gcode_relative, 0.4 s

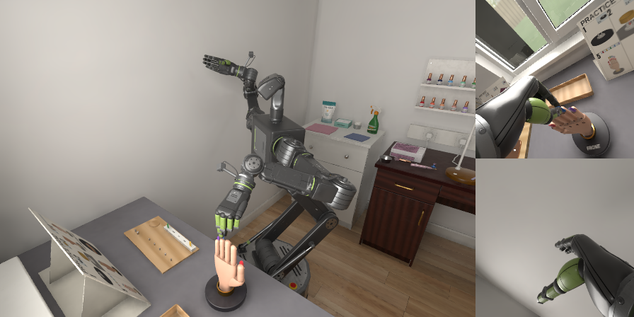R 272 -279 673, 88 39 27, 37 -92 13, 96, tips 15 -12 123, 21 106 124, 4 106 125, -13 107 122, -28 104 102. L 403 535 247, 16 12 -98, -69 -70 -19, 0, tips 15 -41 124, 17 -53 126, 7 -45 63, -11 -43 56, -22 -41 51. Base. Camera 536 1161 789, -25 -87 -42, -96 27 1

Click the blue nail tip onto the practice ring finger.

T1 G91 G1 X-0.1 Y0.0 Z0.0
T2 G91 G1 X0.7 Y-0.6 Z2.4
